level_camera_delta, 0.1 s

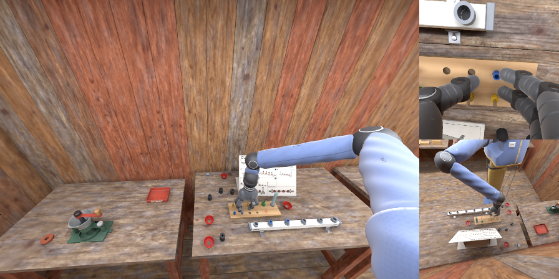R 222 808 547, 1 100 -1, -100 1 -5, 28, tips 0 -26 177, 15 24 178, -15 24 178. Base. Camera 885, 0 50 87, 100 0 0

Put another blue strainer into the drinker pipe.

R494507501501500500501t500499500i500500500m500500500 B500500500
